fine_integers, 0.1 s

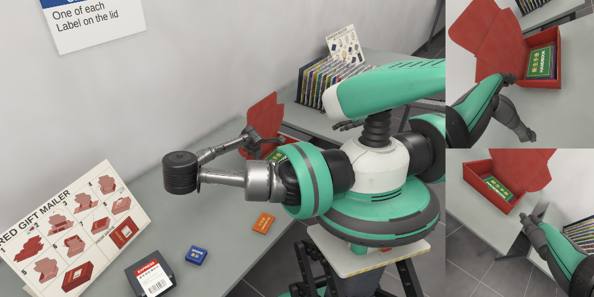R 446 -302 149, -5 -3 -100, 79 62 -6, 30, tips 55 104 74, 27 143 97, 5 154 102, -18 145 98, -40 123 85. L 426 174 144, -3 1 -100, -94 34 4, 96, tips 15 22 118, 22 -116 119, 4 -116 120, -12 -116 116, -28 -112 97. Base. Camera -479 521 930, 79 -19 -59, -27 -96 -6
44570,-30207,14938,-13610,-27941,828,2957,5529,10379,7418,2680,14317,9667,453,15355,10206,-1776,14499,9767,-4032,12272,8524,42636,17427,14413,17908,-25580,-475,9600,1462,2150,11775,2152,-11570,11904,395,-11567,12023,-1217,-11631,11589,-2789,-11210,9671,0,0,0

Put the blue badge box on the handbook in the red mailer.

44582,-30213,14930,-13609,-27948,836,2924,5537,10376,7418,2693,14286,9687,454,15301,10216,-1766,14513,9760,-4030,12243,8549,41612,21484,14582,15740,-26992,-692,9600,1448,2090,11822,2149,-11566,11906,388,-11518,11992,-1208,-11605,11637,-2814,-11356,9605,-2,23,-5
